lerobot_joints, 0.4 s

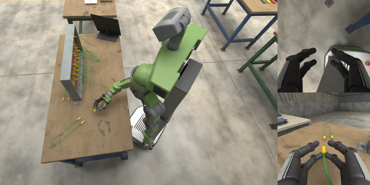R joints -48 -7 54 21 101 -33 -5, 390 333 913, 20 93 -31, 98 -21 1, 22, tips 18 -19 147, 18 19 147, -18 9 144, -18 -9 144. L joints -17 -52 34 21 1 -24 -153, -149 275 570, -27 11 -96, 96 1 -27, 40, tips 18 28 147, 18 -28 147, -18 -28 147, -18 28 147. Torso joints 808. Base. Camera -106 624 2112, 20 -45 -87, -84 -53 8
{"right_j1.pos": -48.2, "right_j2.pos": -7.0, "right_j3.pos": 53.7, "right_j4.pos": 21.4, "right_j5.pos": 101.3, "right_j6.pos": -32.6, "right_j7.pos": -5.2, "right_grip.pos": 17, "right_thumb_x.pos": 18.5, "right_thumb_y.pos": -19.0, "right_thumb_z.pos": 146.7, "right_index_x.pos": 18.4, "right_index_y.pos": 18.7, "right_index_z.pos": 146.5, "right_middle_x.pos": -18.4, "right_middle_y.pos": 9.2, "right_middle_z.pos": 144.3, "right_ring_x.pos": -18.4, "right_ring_y.pos": -9.3, "right_ring_z.pos": 144.3, "left_j1.pos": -17.0, "left_j2.pos": -51.5, "left_j3.pos": 33.9, "left_j4.pos": 21.0, "left_j5.pos": 1.2, "left_j6.pos": -23.7, "left_j7.pos": -152.9, "left_grip.pos": 32, "left_thumb_x.pos": 18.4, "left_thumb_y.pos": 27.8, "left_thumb_z.pos": 146.6, "left_index_x.pos": 18.4, "left_index_y.pos": -28.0, "left_index_z.pos": 146.6, "left_middle_x.pos": -18.4, "left_middle_y.pos": -28.0, "left_middle_z.pos": 146.6, "left_ring_x.pos": -18.4, "left_ring_y.pos": 27.9, "left_ring_z.pos": 146.6, "t1.pos": 807.6, "forward.pos": 0.0, "left.pos": 0.0, "turn_left.pos": 0.0}

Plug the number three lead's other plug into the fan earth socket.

{"right_j1.pos": -47.6, "right_j2.pos": -6.8, "right_j3.pos": 53.3, "right_j4.pos": 21.3, "right_j5.pos": 101.7, "right_j6.pos": -33.3, "right_j7.pos": -5.2, "right_grip.pos": 17, "right_thumb_x.pos": 18.5, "right_thumb_y.pos": -19.1, "right_thumb_z.pos": 147.2, "right_index_x.pos": 18.4, "right_index_y.pos": 19.3, "right_index_z.pos": 147.2, "right_middle_x.pos": -18.4, "right_middle_y.pos": 2.3, "right_middle_z.pos": 140.9, "right_ring_x.pos": -18.4, "right_ring_y.pos": -1.9, "right_ring_z.pos": 141.4, "left_j1.pos": -16.6, "left_j2.pos": -52.0, "left_j3.pos": 34.7, "left_j4.pos": 21.2, "left_j5.pos": 1.1, "left_j6.pos": -24.7, "left_j7.pos": -152.7, "left_grip.pos": 32, "left_thumb_x.pos": 18.4, "left_thumb_y.pos": 28.0, "left_thumb_z.pos": 146.6, "left_index_x.pos": 18.4, "left_index_y.pos": -28.4, "left_index_z.pos": 146.2, "left_middle_x.pos": -18.4, "left_middle_y.pos": -28.4, "left_middle_z.pos": 146.2, "left_ring_x.pos": -18.4, "left_ring_y.pos": 28.3, "left_ring_z.pos": 146.2, "t1.pos": 807.6, "forward.pos": -47.9, "left.pos": 28.3, "turn_left.pos": -4.0}
